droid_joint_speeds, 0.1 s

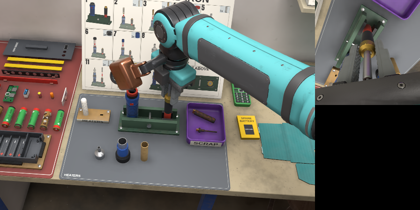R joints 4 8 96 0 76 -96, 732 -44 124, -1 0 -100, -100 -5 1, 24. Camera 291 373 814, 49 -42 -77, -60 -80 5

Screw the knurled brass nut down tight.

[0.00, 0.00, 0.00, 0.02, 0.01, 2.12, 0.87]
